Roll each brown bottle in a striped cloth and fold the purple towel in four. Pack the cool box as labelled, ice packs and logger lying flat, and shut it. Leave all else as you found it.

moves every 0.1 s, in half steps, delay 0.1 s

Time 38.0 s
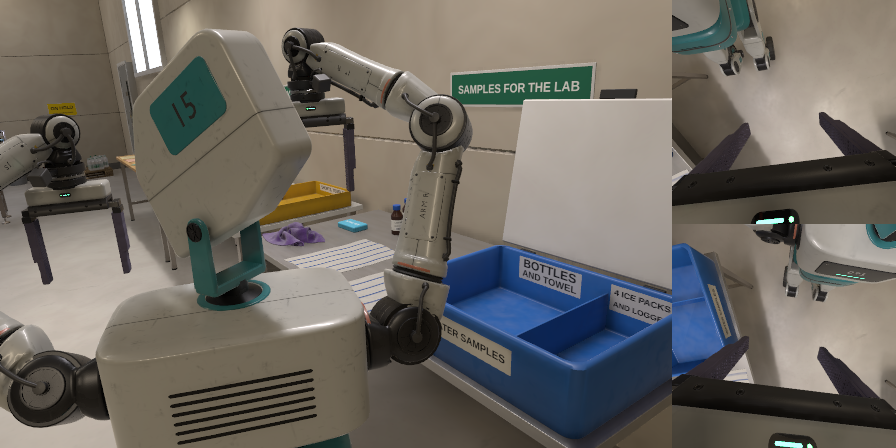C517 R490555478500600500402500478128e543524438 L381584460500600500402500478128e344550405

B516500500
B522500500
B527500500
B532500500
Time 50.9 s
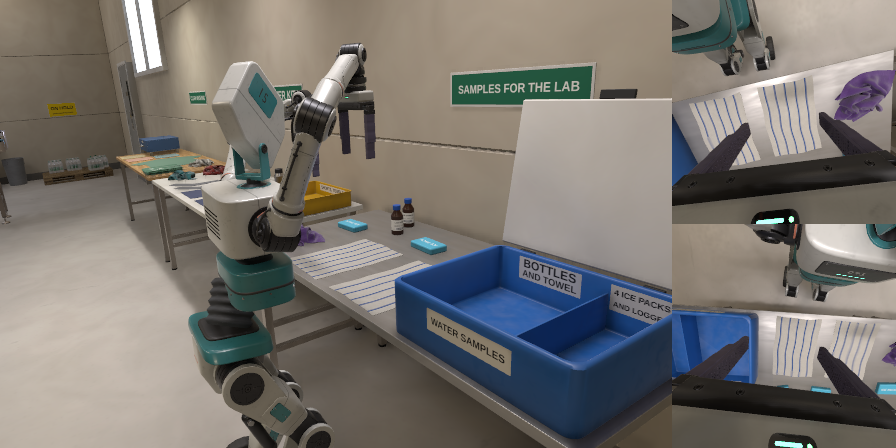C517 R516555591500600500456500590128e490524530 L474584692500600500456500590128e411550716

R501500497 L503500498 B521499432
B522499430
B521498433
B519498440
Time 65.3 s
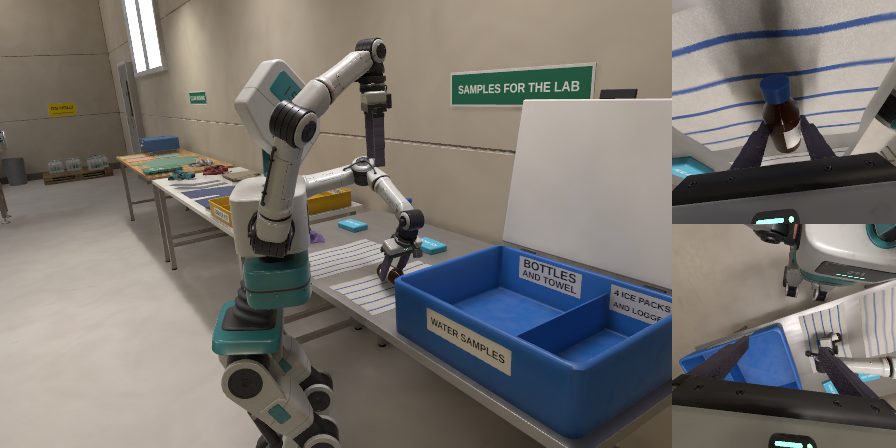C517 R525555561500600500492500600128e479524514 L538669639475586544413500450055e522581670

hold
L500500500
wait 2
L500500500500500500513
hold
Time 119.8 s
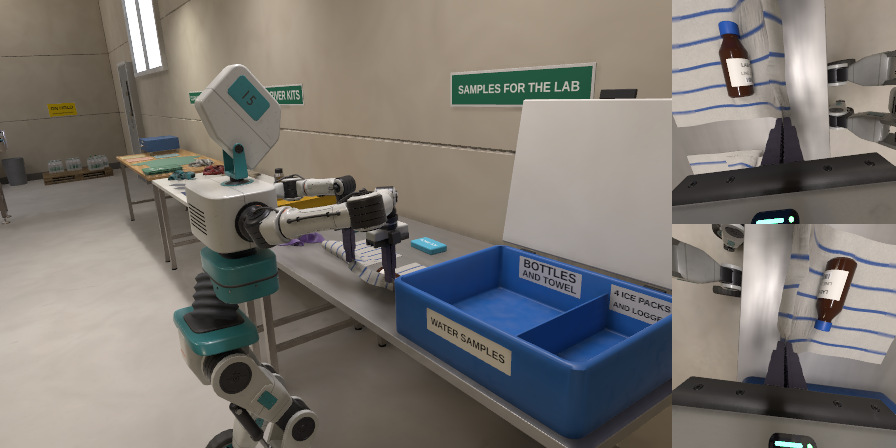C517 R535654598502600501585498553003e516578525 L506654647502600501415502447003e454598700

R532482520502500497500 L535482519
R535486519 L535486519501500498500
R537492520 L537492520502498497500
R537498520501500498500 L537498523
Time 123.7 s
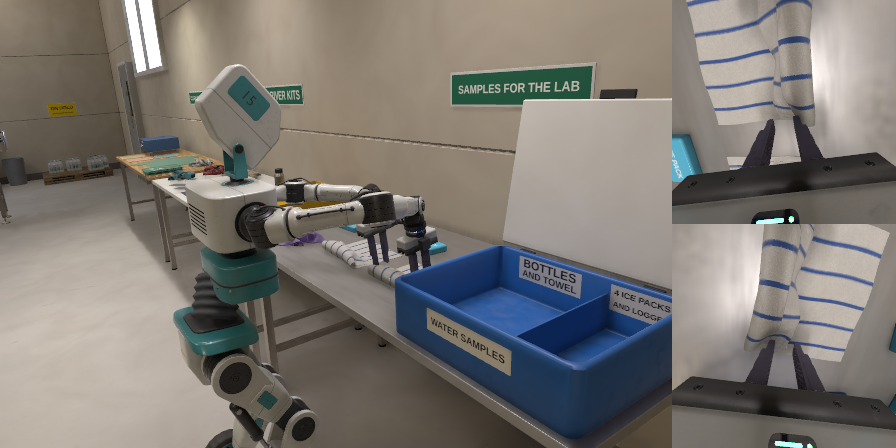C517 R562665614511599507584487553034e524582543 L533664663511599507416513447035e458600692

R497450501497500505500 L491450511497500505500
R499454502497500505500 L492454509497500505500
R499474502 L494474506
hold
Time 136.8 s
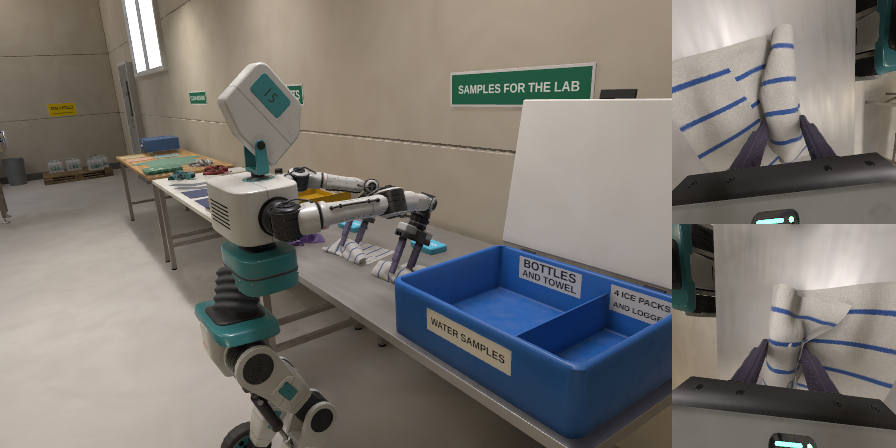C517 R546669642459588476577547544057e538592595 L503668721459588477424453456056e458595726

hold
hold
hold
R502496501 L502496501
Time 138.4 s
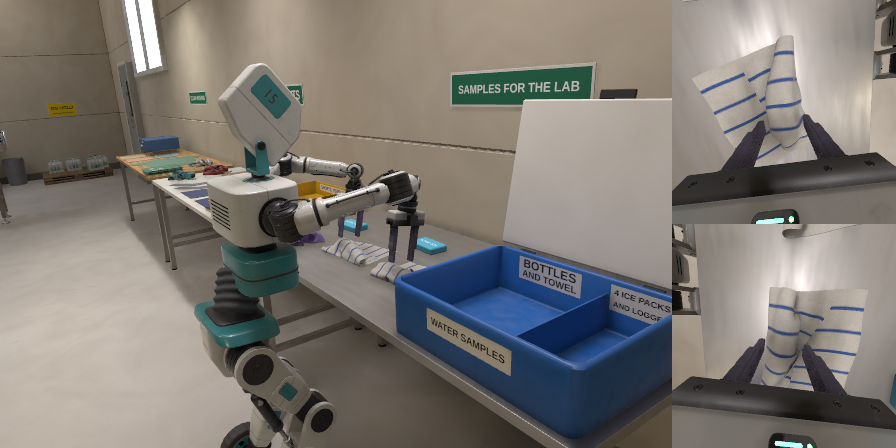C517 R548656642487599492586515549070e539577578 L505656722486599492414484451070e442580737

R496486495511500483500 L494484494510500480500
R498490496507500488500e496484476 L496490495507500488500
R499494497504500493500e496486488 L498496496504500493500
L498498499
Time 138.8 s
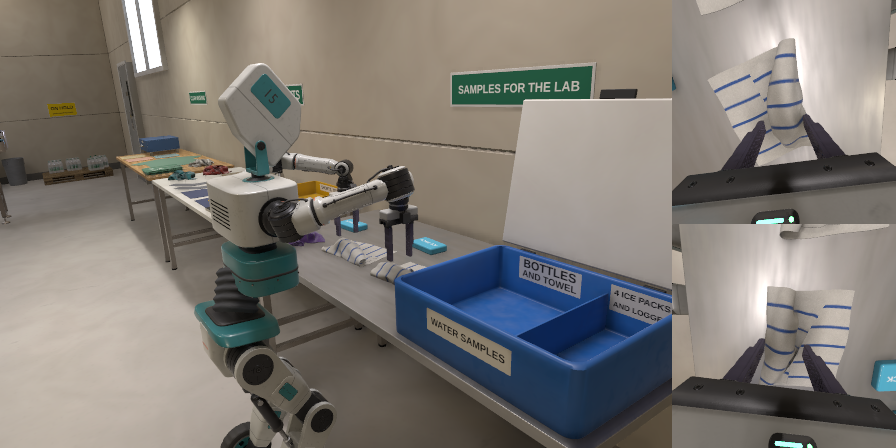C517 R547653642500600500587501550070e539572569 L504653720499600500413499450070e433576741

hold
R500500500
hold
hold
R494502499500500500494 L497504498500500500494
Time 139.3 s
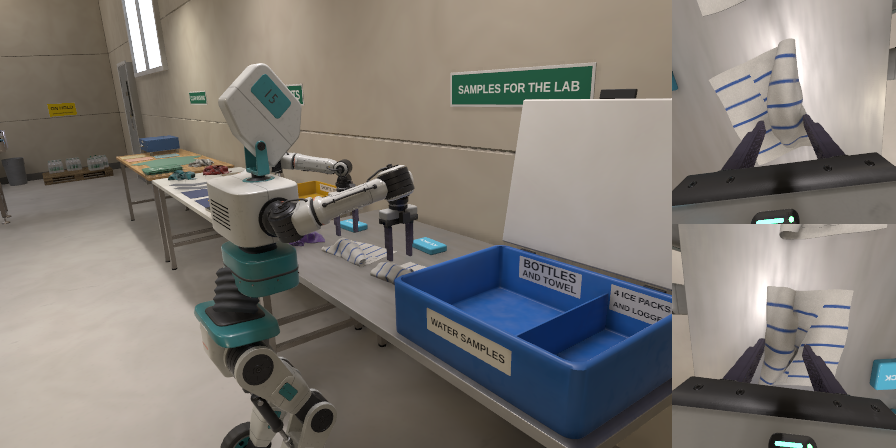C517 R547653642500600500587500550070e538571568 L504653720500600500413500450070e432576742

R489506498 L492508497
R484510495 L487510499
R481512493 L482512498
R479512492500500500494 L482514496500500500494
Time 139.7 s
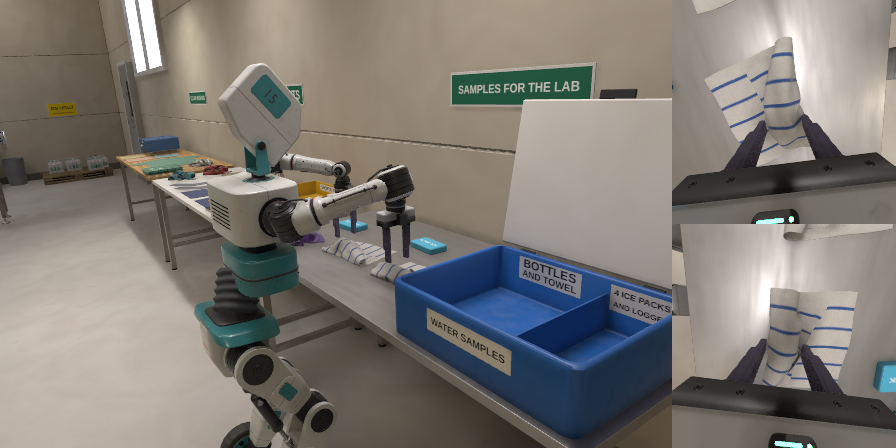C517 R545654641500600500587500550064e538572568 L502654720500600500413500450064e431577742

R480514495 L482516496
R483516497500500500494 L488520497500500500494
R488518497 L496522500
R495522497500500500494 L502522501500500500494
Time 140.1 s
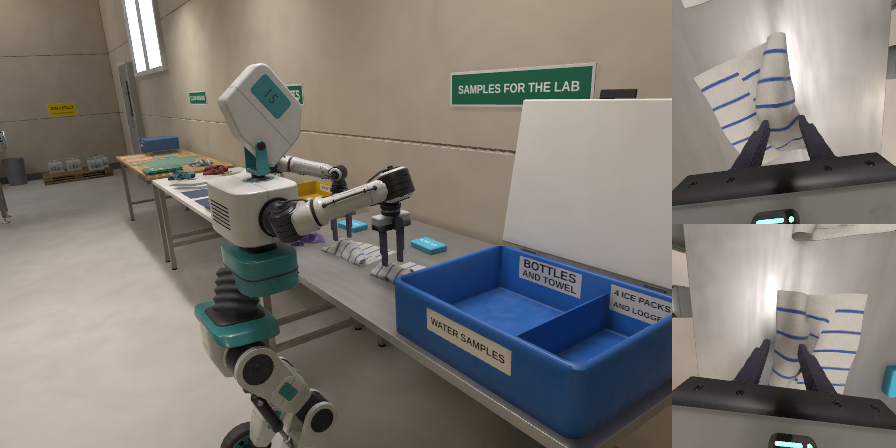C517 R541657640500600500587500550052e539572567 L498658719500600500413500450054e428578744

R500524500 L505520503
R508516505500500500494 L514512508500500500494
R519508512 L524502515
R527504517500500500494 L531500519500500500494
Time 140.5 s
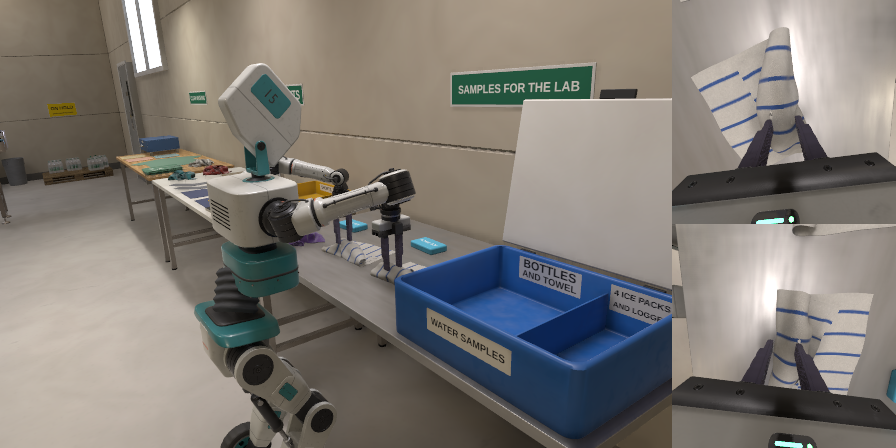C517 R542661640500600500587500550040e539574567 L500661721500600500413500450042e430580744

R532504520 L534500521
R534502521500500500494 L535500519500500500494
R536500522 L534500521
R537500523500500500494 L536504522500500500494
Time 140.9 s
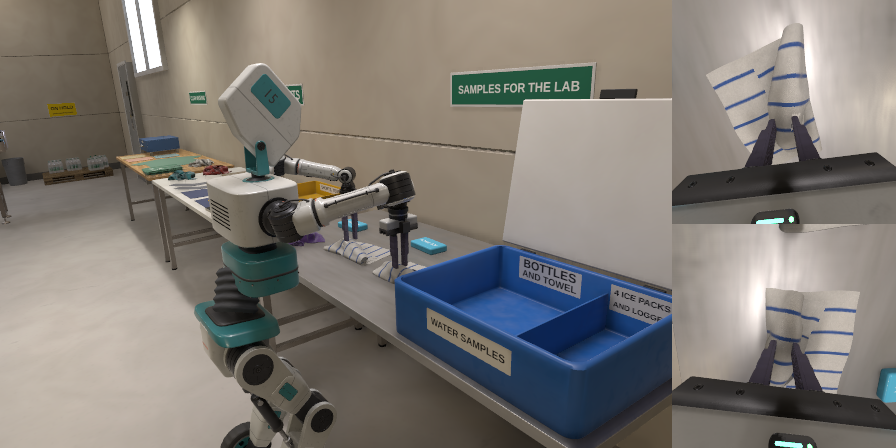C517 R549662644500600500587500550029e540576572 L508661725500600500413500450030e435581741

R537502523 L536504522
R537502523 L536504522501500498496
R537504523 L536504522e526504485
R537506523 L536502522e530500481
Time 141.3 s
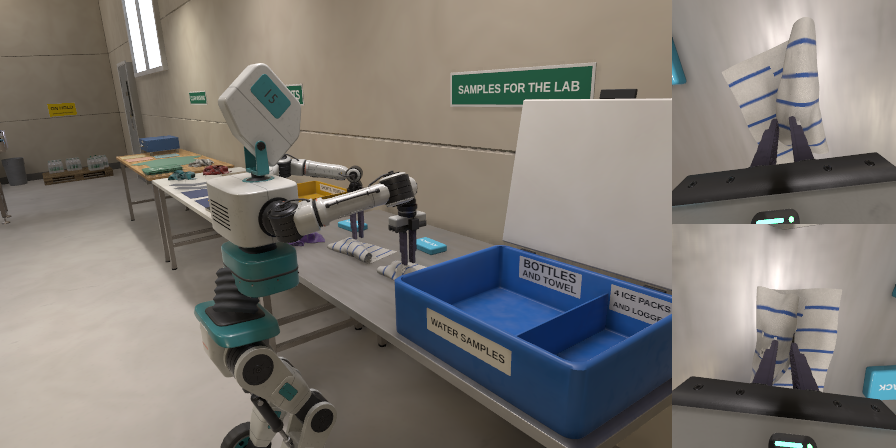C517 R557661649500600500587500550023e540578577 L515661730500600500414500450020e441583738

R534504521 L532500520
R522494514500500500497 L520490513
R510480506 L507480504500500500500
R502478501e496482500 L500476500
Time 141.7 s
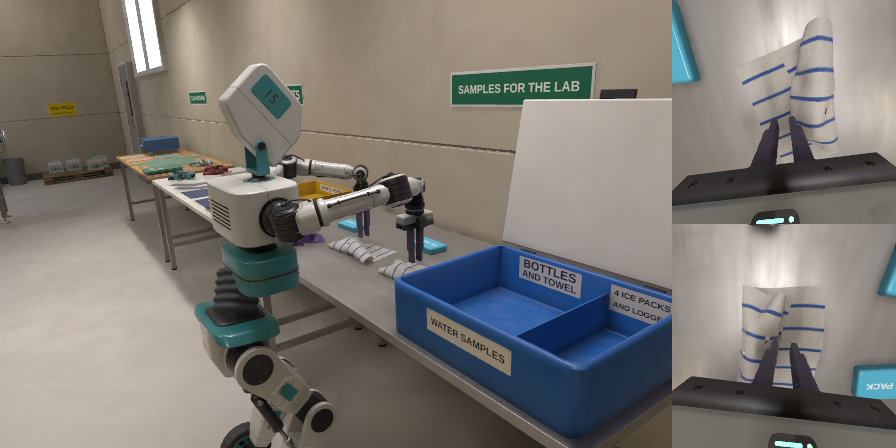C517 R563661653499600500587501550022e539580583 L521660733500600500414500450020e446583735

R500482500501500498500 L498482499
R498488499 L498490499
hold
R500498500 L500498500
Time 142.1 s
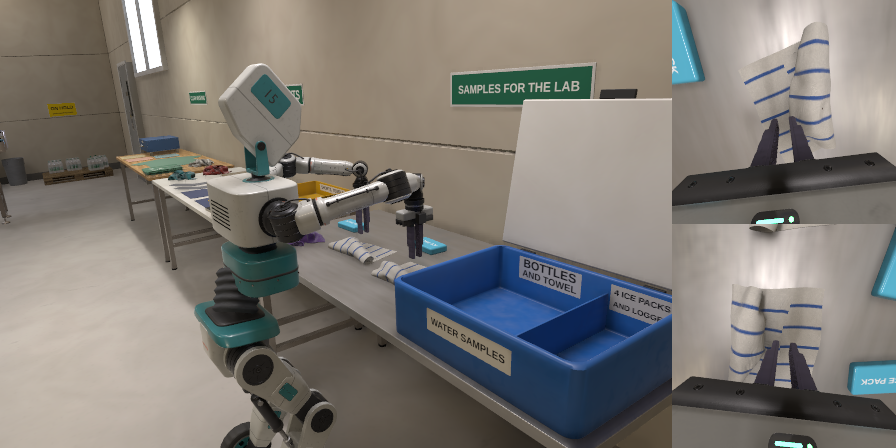C517 R563657653500600500587500550019e539577583 L521657733500600500414500450020e446581735

R500498500
hold
hold
hold
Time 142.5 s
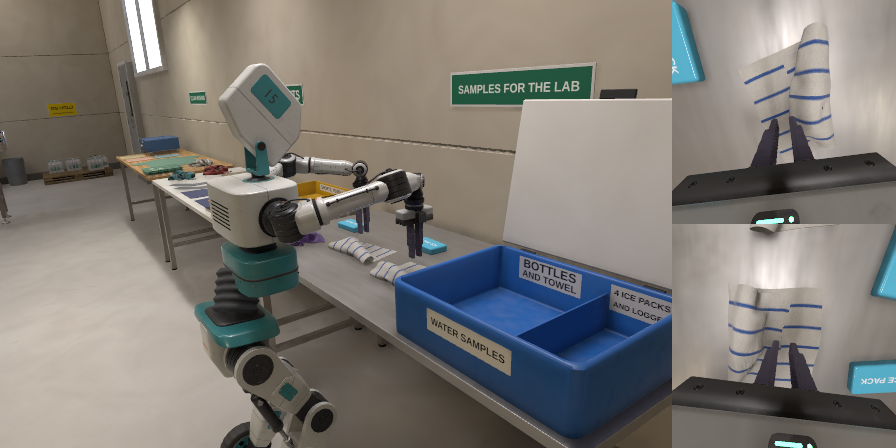C517 R563657653500600500587500550019e539577583 L521657733500600500414500450020e446581735

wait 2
R494500494500500500540 L491500492
R485500486500500500540 L480500483
R478500479500500500540 L470500477
R471500475500500500540 L462500470
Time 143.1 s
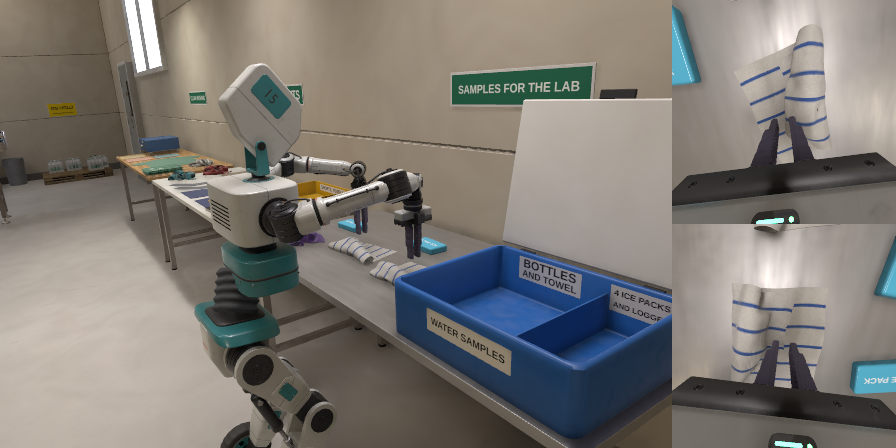C517 R560657651500600500587500550019e539576581 L518657731500600500414500450020e444581736

R469500471500500500540 L460500466
R467500470500500500540 L462500467
R469500471499500502526 L467502470
R469504471 L473506476
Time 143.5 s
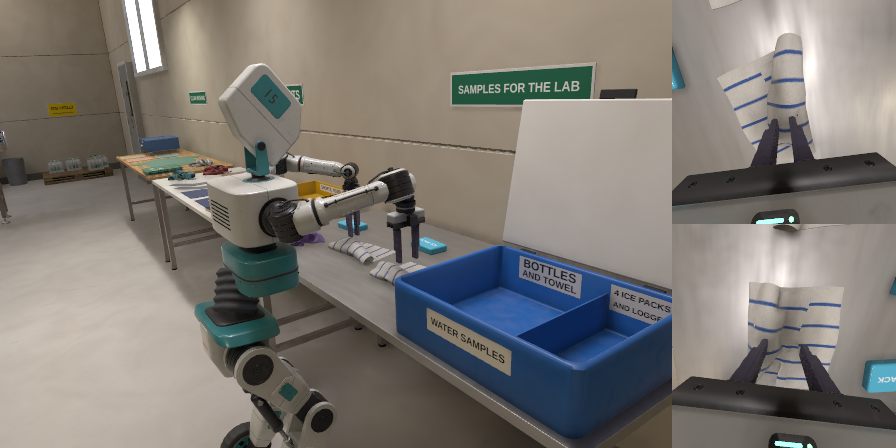C517 R553657644500600500587500550069e539574572 L509657723500600500414500450020e436579740

R474514474 L484510488
R479526480500500500500 L494514494
R487540490 L498516499
R497548498 L500516500
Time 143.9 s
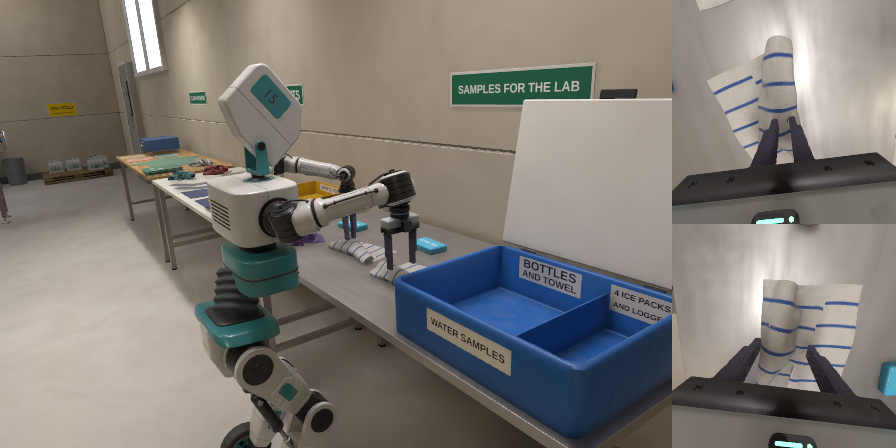C517 R548661640500600500587500550085e539575568 L506659721500600500414500450020e435579741

R500544500 L502514501
R500534500 L502510501
R500520500 L498508499
R502510501
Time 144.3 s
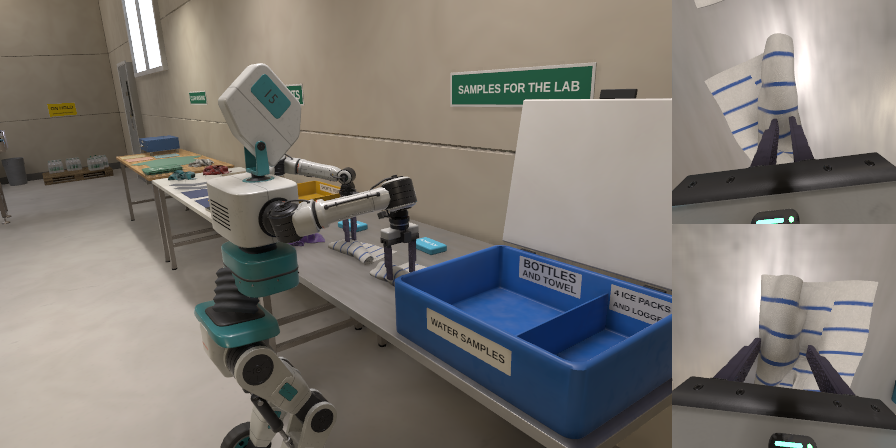C517 R548669640500600500587500550085e540579569 L507661721500600500414500450020e435580741

hold
R500502500
hold
hold
R500500500500500500460 L505508503
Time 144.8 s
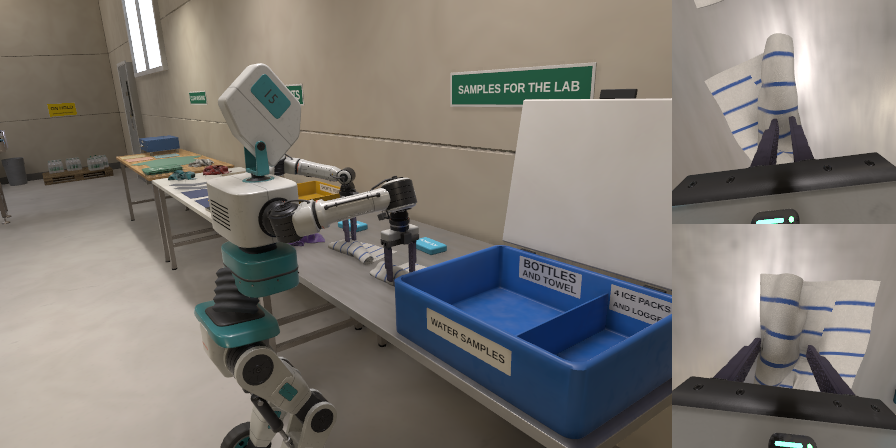C517 R548670640500600500587500550085e540580569 L507661721500600500414501450020e435580741

R502500501500500500460 L512508507
R502500501500500500460 L520508513
R502500501500500500460 L526506519
R500502500500500500490 L530506523
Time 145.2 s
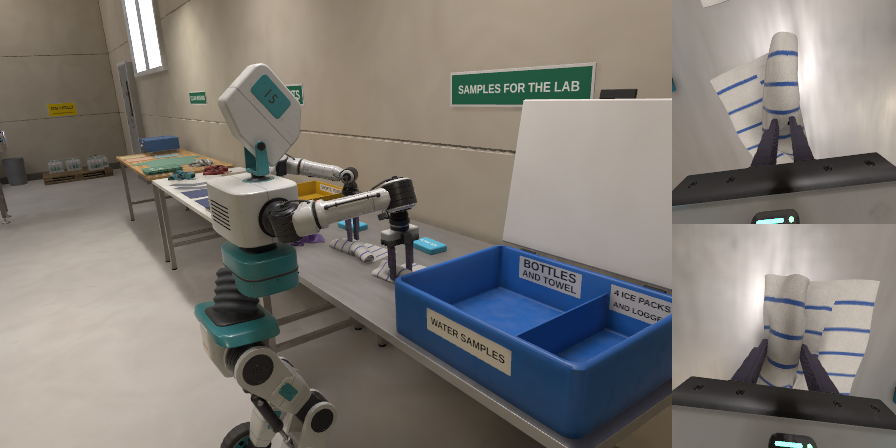C517 R548670640500600500587500550057e540580569 L510661723500600500414500450020e437581740

R500502500500500500490e500494504 L533504523
R500500500499500502490 L535504524
L535504524
L535504524
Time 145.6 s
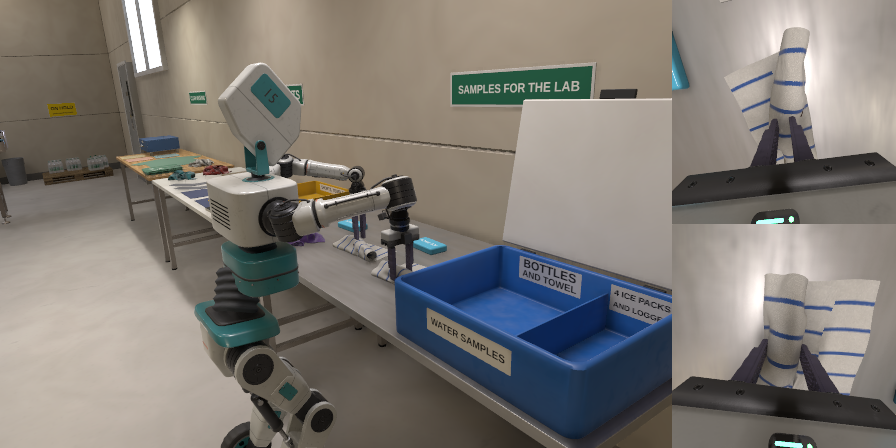C517 R548670640500600500587500550057e540579569 L517661728500600499414500450020e443582737

L534506526
L534506526
L535504524
L530502521
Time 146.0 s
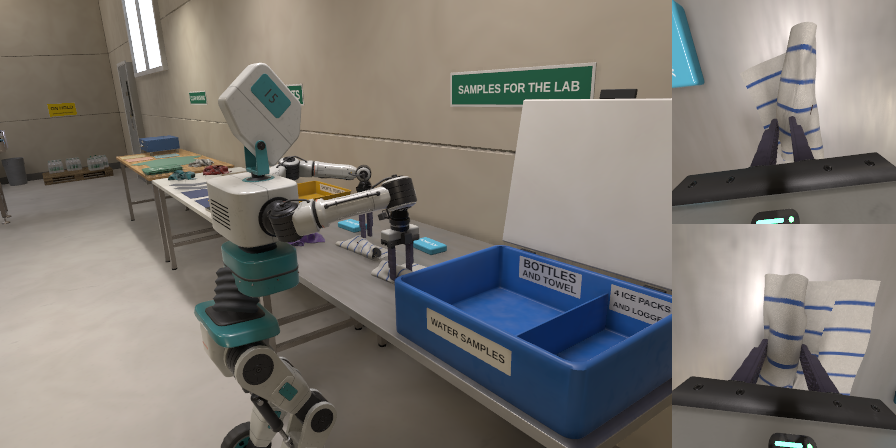C517 R548670640500600500587500550057e540579569 L525661733499600499414499450020e449585733

L521502515
L514500508
L508500505
hold
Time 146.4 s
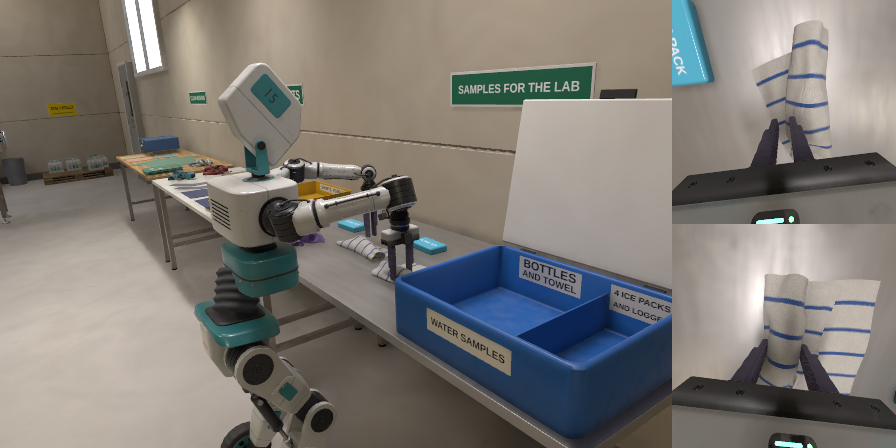C517 R548670640500600500587500550057e540579569 L529662736500600500413499450020e454587729

L502500501
hold
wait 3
R498492499498500503500 L498492499
R495482497495500508500 L497486498
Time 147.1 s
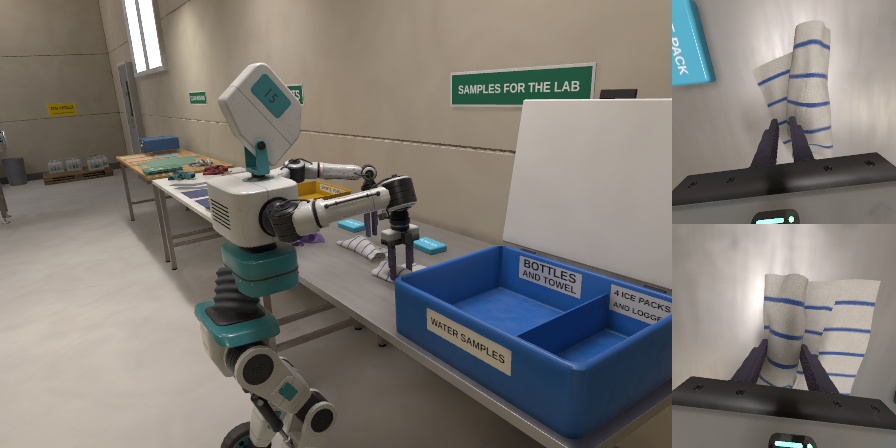C517 R548670640499600499587501550057e540579569 L529662736500600500413500450020e455587729

R492468497493500512500 L493480496501500498500
R490458496489500517500 L486480492502500497500
R492458495487500520500 L476486482504500493500
R493468496488500523500 L465496473506500490500e445472536
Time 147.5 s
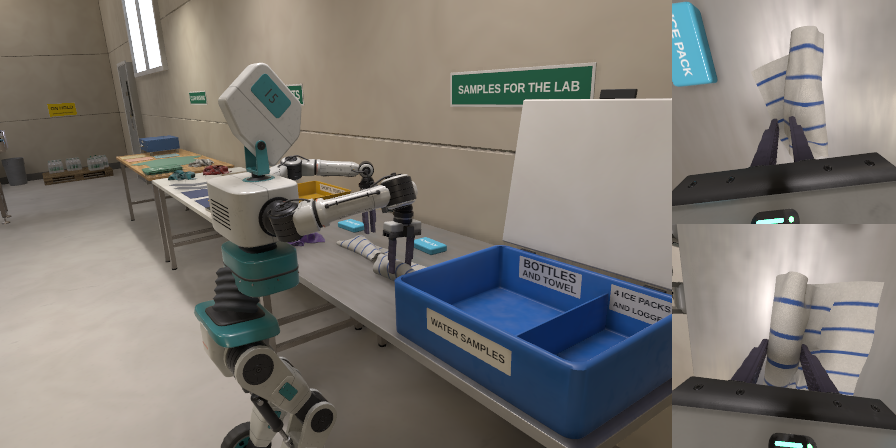C517 R546663639488599493586514549057e540578572 L527657734502600501414502450020e452584731

R493480496487500525500 L460502470507500488500
R493486496483500527500 L461502468506500487500
R493490496483500527500 L462504470505500489500
R493490496483500527500 L468506473505500492500
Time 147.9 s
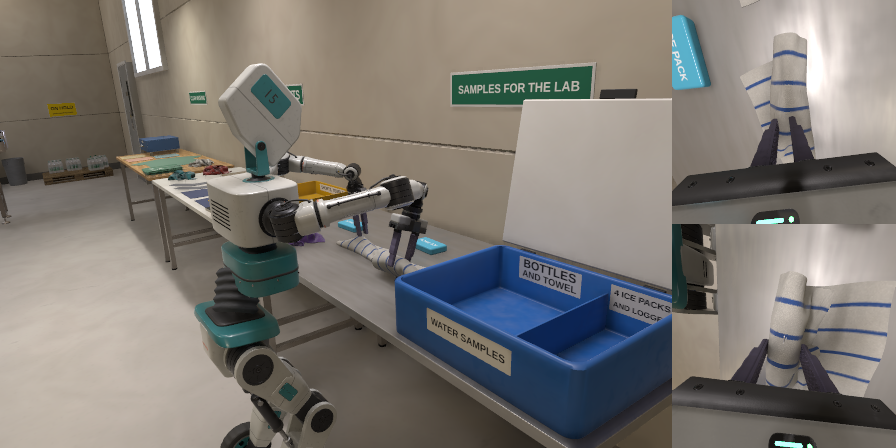C517 R545659638468593482581536546057e540581580 L519657728512599507414514450020e440579738

R495490497483500527500 L482514484503500495500
R495490497483500527500 L496520495
R497492498486500522500 L501522503
R498492499490500515500 L502516501
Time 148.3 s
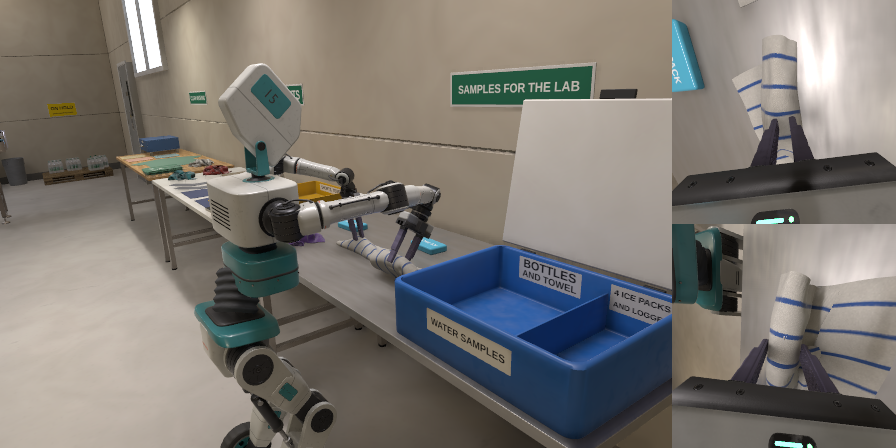C517 R544657637450582471571558541057e538588593 L515661725515598509415518450020e435579741

R498494499494500510500 L501510498
R498496499496500507500 L500510500
hold
hold
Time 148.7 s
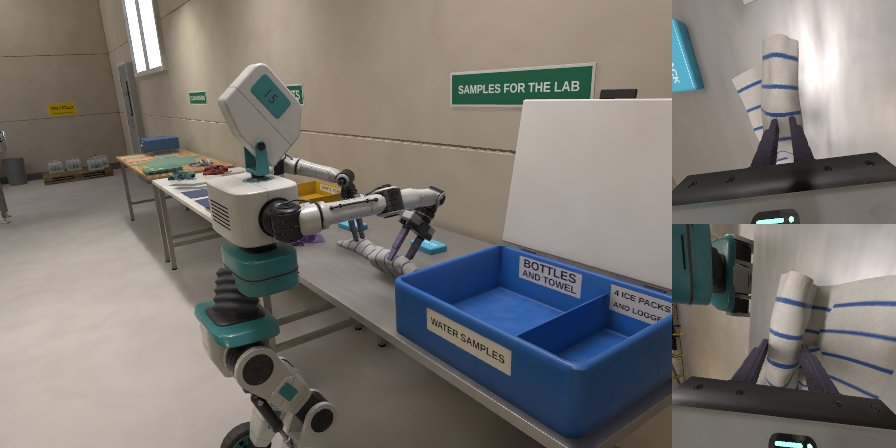C517 R543657637444577468566564538057e536592600 L516662725516598509415518450020e435580741

hold
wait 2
R507500504502500497500 L504510505
R514502508504500493500 L511508509
R519504512506500490500 L521506515
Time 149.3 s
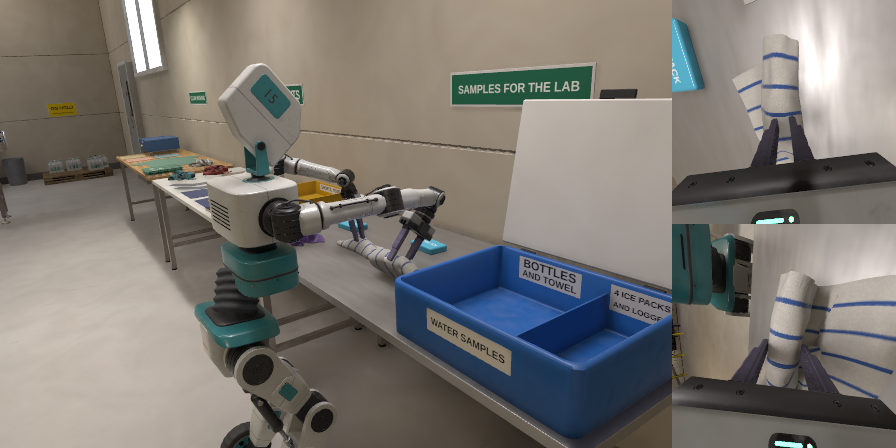C517 R544657637445577468567563539057e536592600 L516662726516598509415518450020e435580741

R524504515508500486500 L528506520
R525504516508500486500 L533504523
R525504516507500485500 L534500526
R523508516507500485500 L537500528
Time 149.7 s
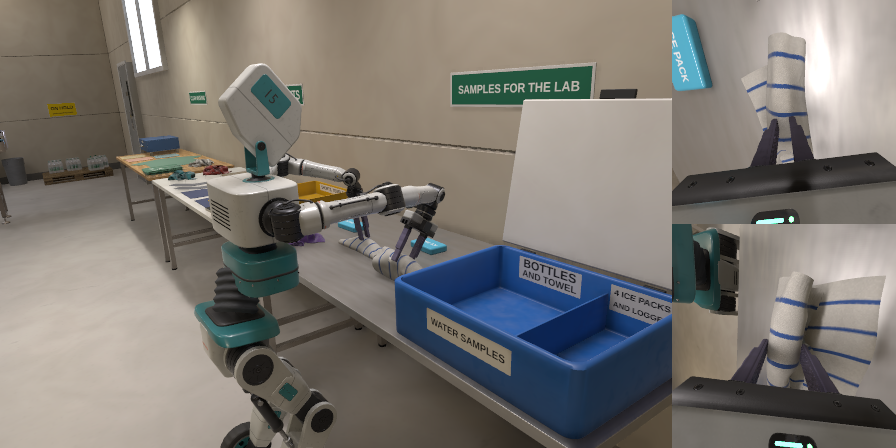C517 R548658640453584473572555542057e536590599 L522661729515598509415517450020e440581739

R521512515507500488500 L538500526
R520516513506500490500 L538500526
R520518513505500492500 L535500527
R517520511505500492500 L537500528
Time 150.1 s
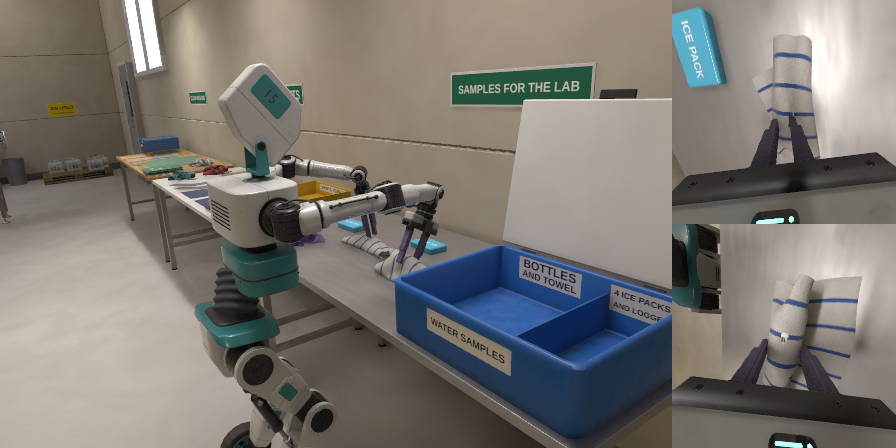C517 R553661643461589477577545545057e536589598 L530661735515599508415517450020e446583735

R515520510504500493500 L535498524
R512520507503500495500 L522492514
R507522507502500497500 L508482505
R507518504502500497500 L500478500
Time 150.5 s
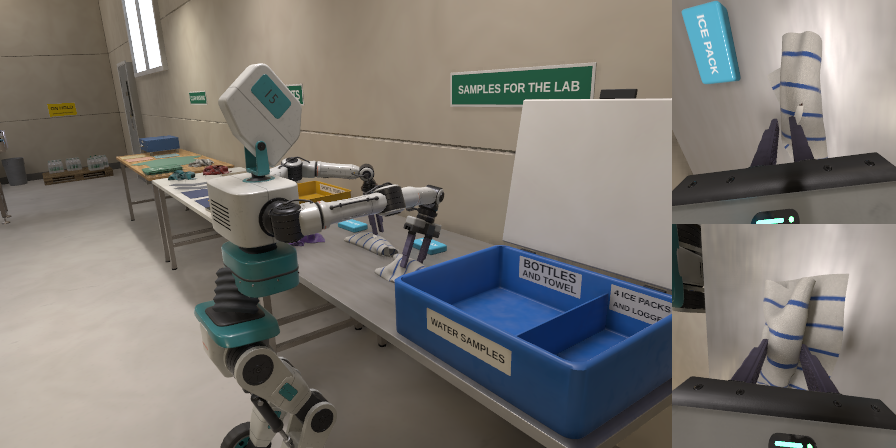C517 R557665645466592480579540546057e536591599 L537660739514599508415517450020e452585730

R505512503 L497480498
R503508502501500498500 L496488500
L496494500
L498498499
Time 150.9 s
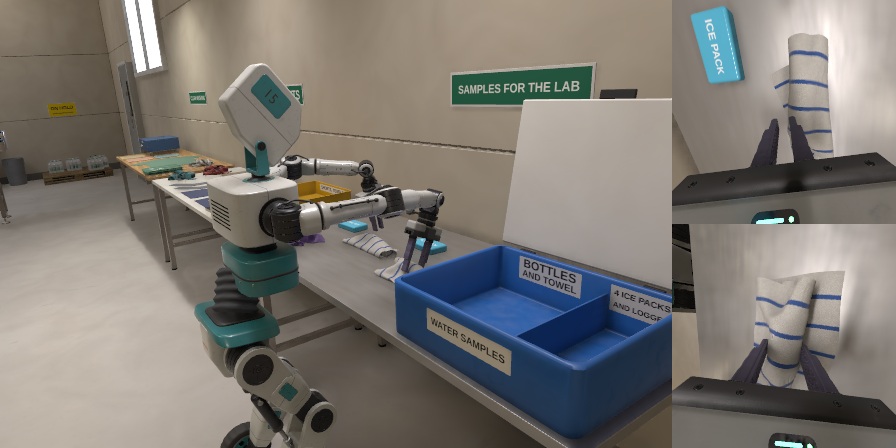C517 R558669646467593481580538546057e536592599 L537656739515598509415517450020e452583731

R500498500
hold
hold
hold
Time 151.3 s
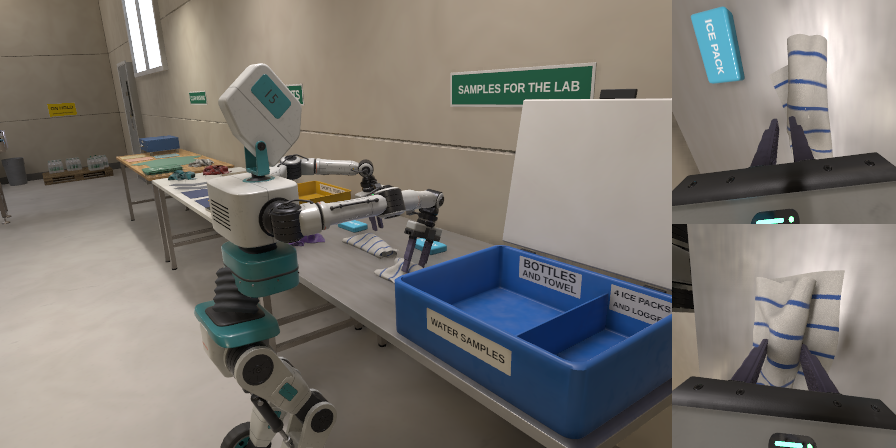C517 R558669646468593481580537546057e536592599 L536656739515598509415517450020e451583731

hold
hold
hold
hold
R500498500500500500511 L497500498
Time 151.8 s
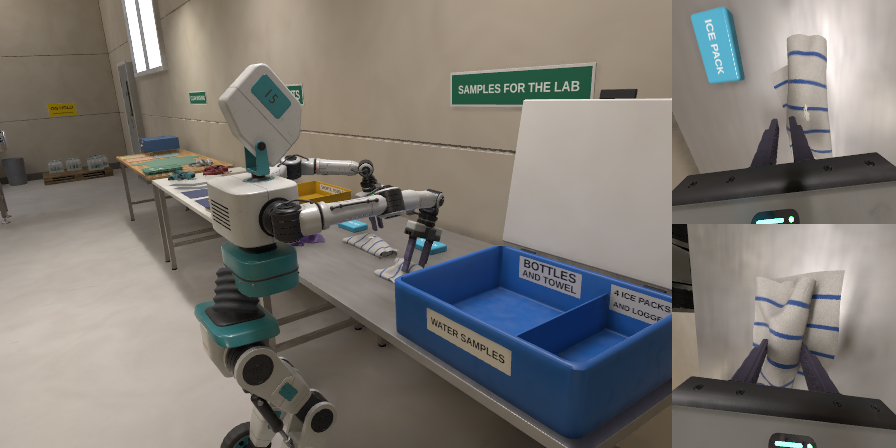C517 R558669646468593481580537546057e536592599 L536656739515598509415517450020e451583731

R500502500 L492502495501500498500
L486502492502500497500
L483502489
R501494503 L483502489502500497500e480488513
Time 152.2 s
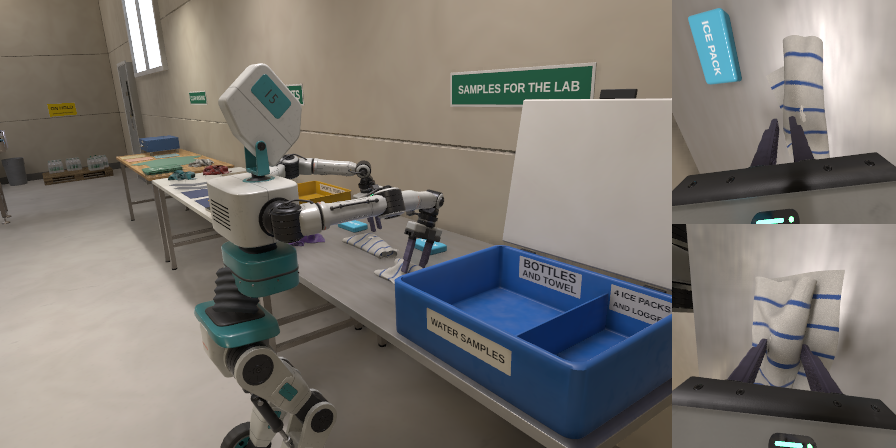C517 R558670646468593481580537546068e536593599 L534656738516598510415519451020e449582733

R503490502501500498500 L484506488502500497500e478486512
R505480503502500497500 L483506489502500497500
R508470505503500495500 L483504489
R508466505504500493500e502466489 L481504488501500498500
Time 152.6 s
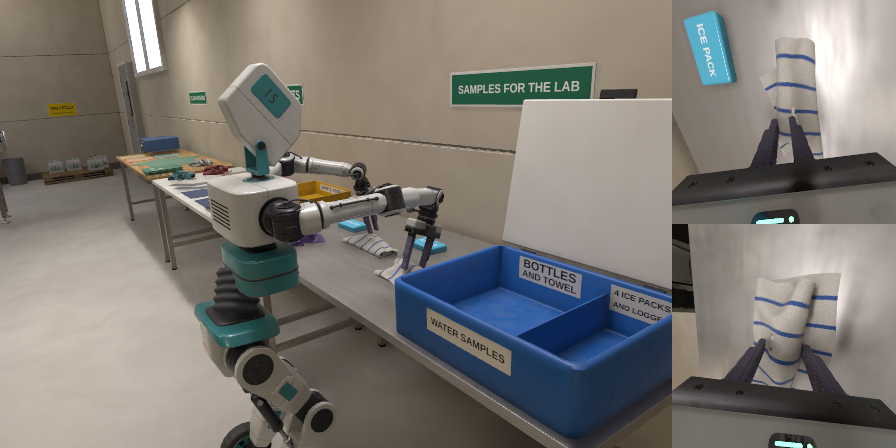C517 R559666647469593482581535547068e536591599 L531657735519598511416522451020e445580736

R510466504505500492500e503462480 L482504487502500497500
R501472498507500485500e510462454 L482502487
R492478495511500479500e514456429 L484502488500500496500
R486480492516500475500e511450418 L484504488
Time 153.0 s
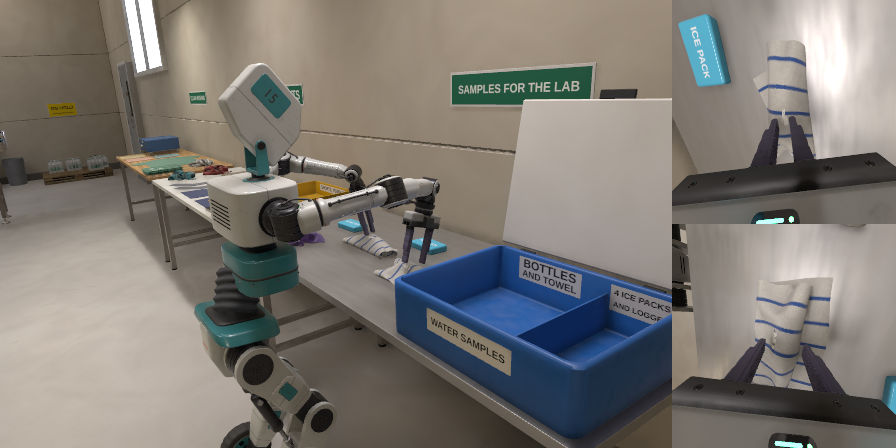C517 R560660647479597487584525548068e537583593 L527658733521597513416525451020e441579738

R484482492516500475500 L481504488501500498500
R484486492513500480500 L486504492501500498500
R487490494510500485500 L490504494501500498500
R492494497506500490500 L493502496
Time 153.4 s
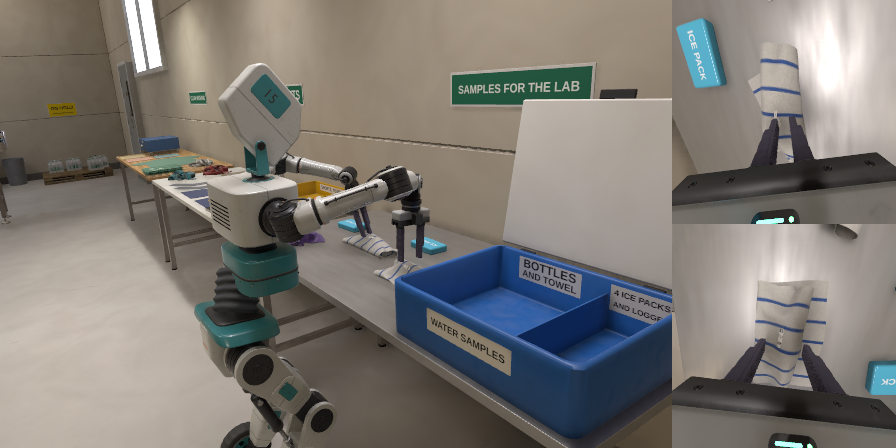C517 R556656645496600497587505550068e539574577 L524659730523596513417527451020e437578740

R496496500503500495500
hold
R498500499
hold
hold
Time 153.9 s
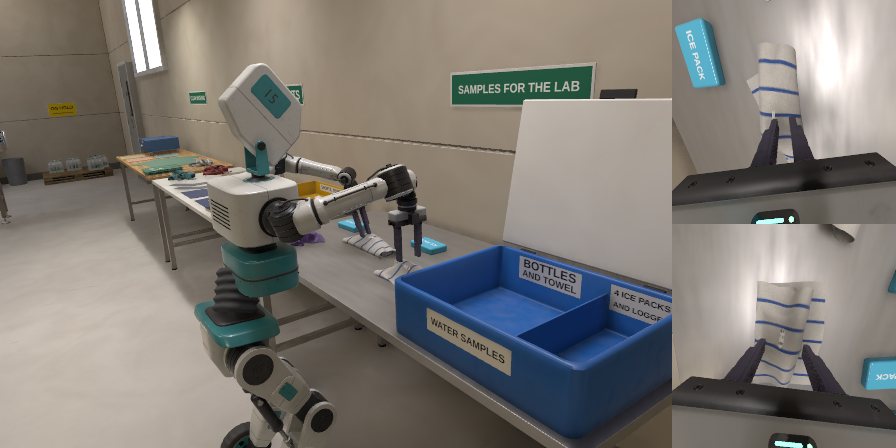C517 R556655645500600500587500550068e538572574 L523659730523596514417527451020e436578740

R491502499500500500460
R483506501500500500460
R483506501500500500460
R486506500500500500462
